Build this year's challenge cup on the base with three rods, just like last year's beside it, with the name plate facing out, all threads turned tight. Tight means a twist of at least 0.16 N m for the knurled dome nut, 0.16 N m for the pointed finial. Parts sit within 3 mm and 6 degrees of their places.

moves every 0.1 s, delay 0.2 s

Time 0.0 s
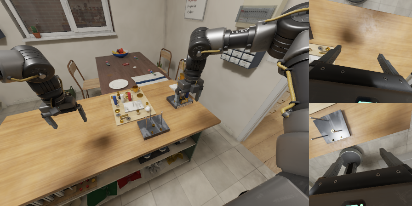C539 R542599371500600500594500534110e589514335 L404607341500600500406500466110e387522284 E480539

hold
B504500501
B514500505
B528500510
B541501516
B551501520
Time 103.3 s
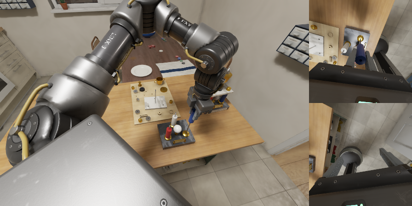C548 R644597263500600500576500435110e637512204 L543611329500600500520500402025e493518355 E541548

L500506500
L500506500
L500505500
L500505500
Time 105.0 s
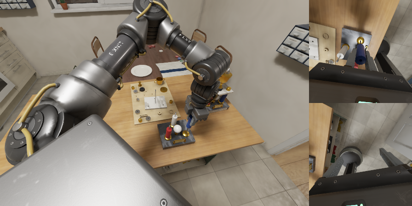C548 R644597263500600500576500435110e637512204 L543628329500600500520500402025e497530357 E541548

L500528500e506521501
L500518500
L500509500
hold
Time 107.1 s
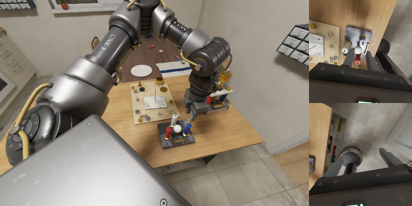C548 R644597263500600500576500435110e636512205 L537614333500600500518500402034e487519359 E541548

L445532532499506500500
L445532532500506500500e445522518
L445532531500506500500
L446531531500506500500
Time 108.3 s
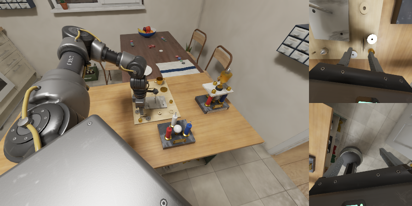C548 R644597263500600500576500435110e637512204 L475649368500600499495499400048e424550366 E541548

L492505504
hold
hold
hold
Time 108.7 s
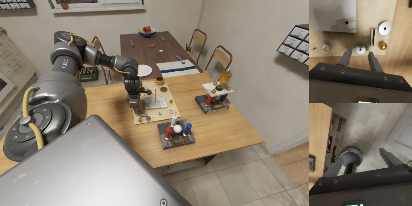C548 R644597263500600500576500435110e637511204 L472651370500600500494500400048e419551365 E541548

L500507500
L500514501
Re500499500 L500518500e503513501
L500515500e501514500
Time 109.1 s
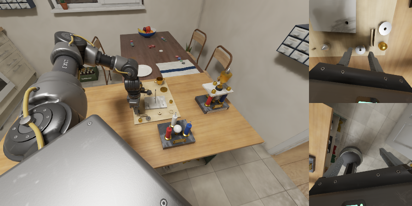C548 R644597263500600500576500435110e637512204 L472654370500600500494500400048e420552365 E541548

L500509500
hold
hold
L500500499500500500493
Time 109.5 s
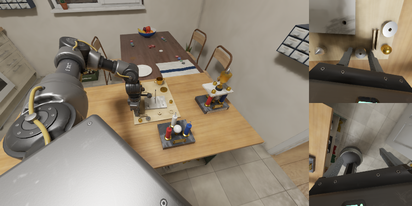C548 R644597263500600500576500435110e637511204 L472658370500600500494500400048e421556365 E541548

hold
L500500500500500500493
hold
L500499500500500500493
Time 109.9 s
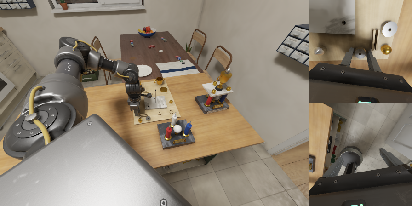C548 R644597263500600500576500435110e637511204 L472658370500600500494500400036e420556365 E541548

hold
L500500500500500500493
hold
hold
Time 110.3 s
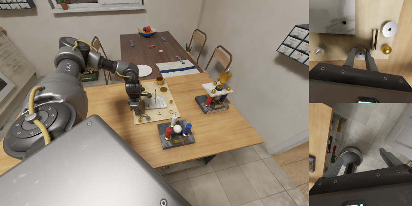C548 R644597263500600500576500435110e637511204 L472658370500600500494500400029e420556365 E541548

hold
L500493500
L500484499
L503471497
L506462493
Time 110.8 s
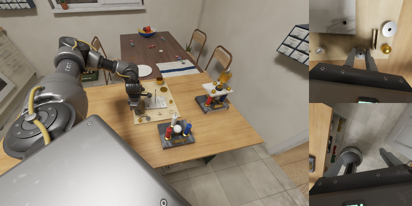C548 R644597263500600500576500435110e637511204 L472654370500600500494500400029e420555365 E541548

L515459485
L524461475
L535467465e534481510
L541471459e546473512
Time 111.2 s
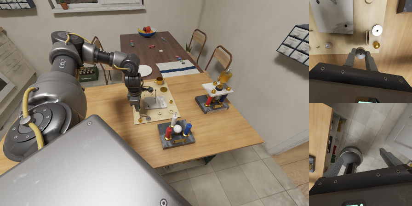C548 R644597263500600500576500435110e637511204 L477641365500600501494501400029e421549365 E541548

L544473456e556468511
L544473455e561469507
L544473454e563472503
L544473454e565473498
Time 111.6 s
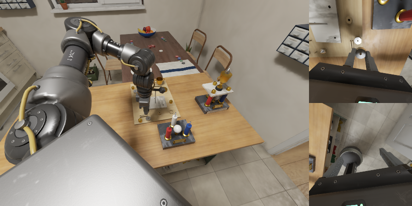C548 R644597263500600500576500435110e637512204 L493630349500600501494501400029e440538369 E541548

L543474456e564473493
L541476457e562474488
L536483462e554481487
L529492469e545490488
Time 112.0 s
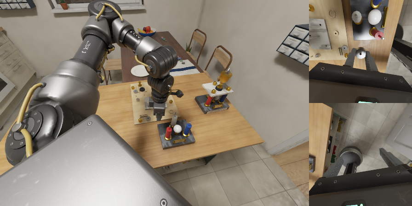C548 R644597263500600500576500435110e637511204 L509620332500600501494501400029e466528367 E541548

L518501482
L509506492
L502506498
hold
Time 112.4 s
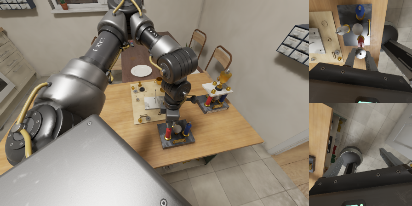C548 R644597263500600500576500435110e636511204 L518619324500600500494500400029e479526364 E541548

hold
hold
hold
L500501500
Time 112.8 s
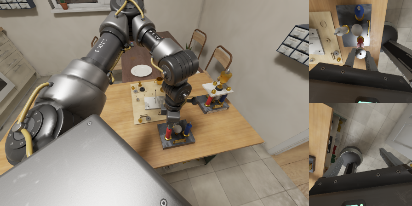C548 R644597263500600500576500435110e637511204 L518620324500600500494500400029e479527364 E541548

L500503500
L500505500
L500506500
L500506500
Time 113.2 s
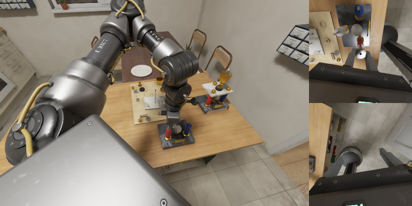C548 R644597263500600500576500435110e637511204 L518621324500600500494500400029e479527364 E541548

L500506500
L500506500
L500506500
L500506500
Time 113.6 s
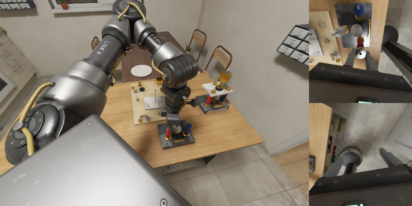C548 R644597263500600500576500435110e637511204 L518623324500600500494500400029e480530364 E541548

L500506500
L500506500
L500507500
L500507500
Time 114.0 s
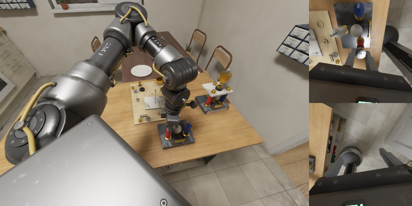C548 R644597263500600500576500435110e637511204 L518626324500600500494500400029e481532365 E541548

L499506500
L499506500
L500506500
L500506499
